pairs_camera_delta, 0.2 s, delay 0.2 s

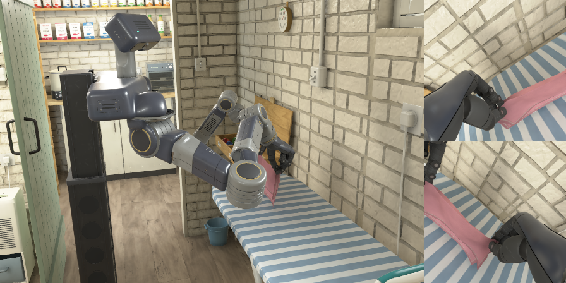R 218 98 1353, -1 94 34, 89 -15 43, 0, tips 17 48 122, 17 60 128, 5 39 118, -10 43 56, -22 42 50. L 181 47 1543, 5 98 17, -97 9 -22, 0, tips 20 -32 123, 23 -46 124, 6 -42 123, -10 -43 56, -22 -42 51. Base. Camera 651, -3 -96 -26

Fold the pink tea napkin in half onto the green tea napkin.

R: position x=+0 y=+0 z=+1 rotation rx=-0.1 ry=+0.0 rz=+0.0 thumb thumb_x=+2 thumb_y=+19 thumb_z=-10 index index_x=+2 index_y=-24 index_z=-9 middle middle_x=+0 middle_y=+1 middle_z=+0 ring ring_x=+0 ring_y=+0 ring_z=+0 little little_x=+1 little_y=+0 little_z=+1 | L: position x=+0 y=+0 z=+1 rotation rx=-0.1 ry=+0.0 rz=+0.0 thumb thumb_x=-2 thumb_y=-24 thumb_z=-9 index index_x=-4 index_y=+11 index_z=-5 middle middle_x=-2 middle_y=+8 middle_z=-5 ring ring_x=+0 ring_y=+0 ring_z=+0 little little_x=+0 little_y=+0 little_z=+0 | base forward=+1 left=+117 turn_left=-0.1
